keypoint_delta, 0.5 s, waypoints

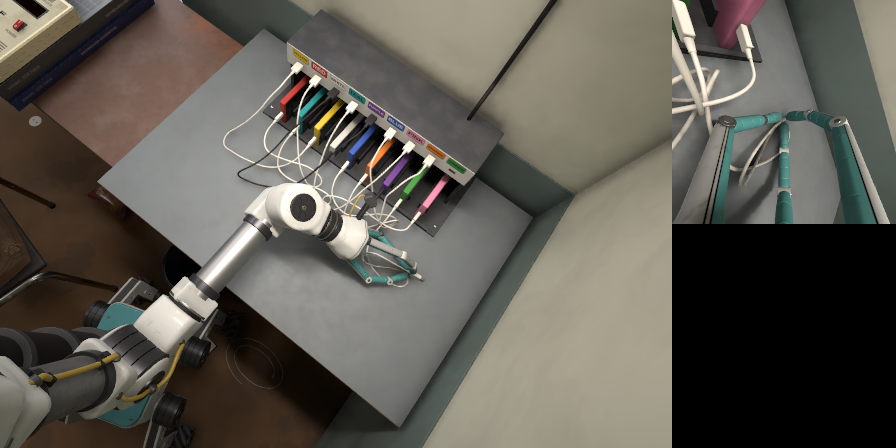R 215 826 172, 80 55 -26, 0 -42 -91, 9, tips 0 -10 199, 10 6 200, -9 6 200. Base. Camera 841, 8 95 31, 100 -8 0

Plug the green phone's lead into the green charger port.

R499504500502493492502501508t500507499i496497498m508495498 B500500500
